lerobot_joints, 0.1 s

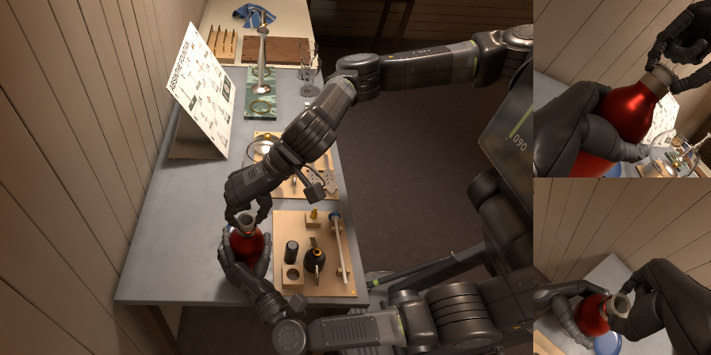R joints 74 12 -73 78 41 -75 53, 588 17 212, 3 0 -100, 98 18 3, 18, tips 15 23 124, 15 67 126, 7 45 62, -10 43 56, -22 42 51. L joints 36 -2 1 37 105 -62 -34, 583 -3 116, -9 -100 -2, -97 9 -21, 68, tips 27 -8 126, 22 -100 126, 4 -82 126, -13 -87 122, -27 -91 108. Torso joints 372. Base. Camera 590 401 762, -7 -67 -74, -100 5 4
{"right_j1.pos": 74.1, "right_j2.pos": 11.8, "right_j3.pos": -72.9, "right_j4.pos": 77.7, "right_j5.pos": 41.1, "right_j6.pos": -75.5, "right_j7.pos": 52.8, "right_grip.pos": 18, "right_thumb_x.pos": 15.3, "right_thumb_y.pos": 23.0, "right_thumb_z.pos": 123.9, "right_index_x.pos": 15.0, "right_index_y.pos": 66.6, "right_index_z.pos": 125.6, "right_middle_x.pos": 6.6, "right_middle_y.pos": 44.8, "right_middle_z.pos": 62.4, "right_ring_x.pos": -10.2, "right_ring_y.pos": 42.9, "right_ring_z.pos": 55.6, "right_little_x.pos": -21.9, "right_little_y.pos": 41.9, "right_little_z.pos": 51.2, "left_j1.pos": 35.9, "left_j2.pos": -2.4, "left_j3.pos": 0.9, "left_j4.pos": 37.2, "left_j5.pos": 105.0, "left_j6.pos": -61.6, "left_j7.pos": -33.8, "left_grip.pos": 71, "left_thumb_x.pos": 27.2, "left_thumb_y.pos": -7.5, "left_thumb_z.pos": 125.8, "left_index_x.pos": 21.7, "left_index_y.pos": -99.8, "left_index_z.pos": 125.7, "left_middle_x.pos": 4.0, "left_middle_y.pos": -81.6, "left_middle_z.pos": 126.0, "left_ring_x.pos": -12.6, "left_ring_y.pos": -86.7, "left_ring_z.pos": 121.6, "left_little_x.pos": -26.9, "left_little_y.pos": -91.5, "left_little_z.pos": 108.4, "t1.pos": 371.6, "forward.pos": 0.0, "left.pos": 0.0, "turn_left.pos": 0.0}

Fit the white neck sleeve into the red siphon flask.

{"right_j1.pos": 74.2, "right_j2.pos": 11.7, "right_j3.pos": -72.9, "right_j4.pos": 77.5, "right_j5.pos": 41.2, "right_j6.pos": -75.4, "right_j7.pos": 52.7, "right_grip.pos": 32, "right_thumb_x.pos": 15.3, "right_thumb_y.pos": 12.1, "right_thumb_z.pos": 123.9, "right_index_x.pos": 15.0, "right_index_y.pos": 79.6, "right_index_z.pos": 125.6, "right_middle_x.pos": 6.6, "right_middle_y.pos": 43.8, "right_middle_z.pos": 68.4, "right_ring_x.pos": -10.2, "right_ring_y.pos": 41.9, "right_ring_z.pos": 57.6, "right_little_x.pos": -21.9, "right_little_y.pos": 41.9, "right_little_z.pos": 54.2, "left_j1.pos": 35.6, "left_j2.pos": -2.4, "left_j3.pos": 1.6, "left_j4.pos": 35.4, "left_j5.pos": 105.5, "left_j6.pos": -62.2, "left_j7.pos": -35.2, "left_grip.pos": 56, "left_thumb_x.pos": 18.5, "left_thumb_y.pos": -45.1, "left_thumb_z.pos": 121.9, "left_index_x.pos": 20.3, "left_index_y.pos": -76.4, "left_index_z.pos": 128.9, "left_middle_x.pos": 4.2, "left_middle_y.pos": -68.2, "left_middle_z.pos": 122.5, "left_ring_x.pos": -12.6, "left_ring_y.pos": -82.7, "left_ring_z.pos": 121.6, "left_little_x.pos": -27.2, "left_little_y.pos": -87.8, "left_little_z.pos": 109.6, "t1.pos": 371.1, "forward.pos": 0.0, "left.pos": 0.1, "turn_left.pos": 0.0}
